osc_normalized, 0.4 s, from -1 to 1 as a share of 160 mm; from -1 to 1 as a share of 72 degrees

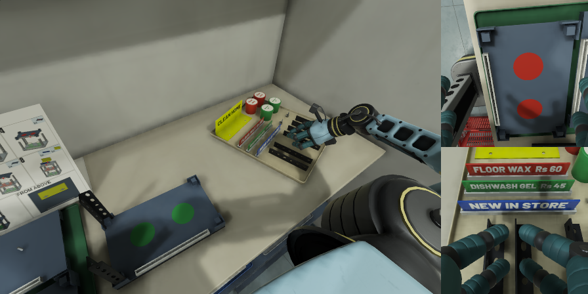R 356 -585 949, 69 17 -70, 23 -97 0, 8, tips 19 -12 130, 19 12 130, -19 12 129, -19 -12 129. L 332 398 1057, -1 -8 -100, 99 -17 0, 112, tips 19 66 131, 19 -66 131, -19 -66 131, -19 66 131. Base. Head -39 46. Camera 113 -51 1447, 54 -44 -72, -63 -78 0

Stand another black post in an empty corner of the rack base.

[0.000, -0.001, -0.221, 0.000, 0.000, 0.000, 0.75, 0.000, -0.018, 0.008, 0.000, 0.022, 0.011, 0.000, 0.024, 0.011, 0.000, -0.016, 0.013, 0.000, 0.000, 0.000, 0.000, 0.000, 0.000, -1.00, 0.000, 0.000, 0.000, 0.000, 0.000, 0.000, 0.000, 0.000, 0.000, 0.000, 0.000, 0.000, 0.000, 0.000, 0.000, 0.000, 0.000]
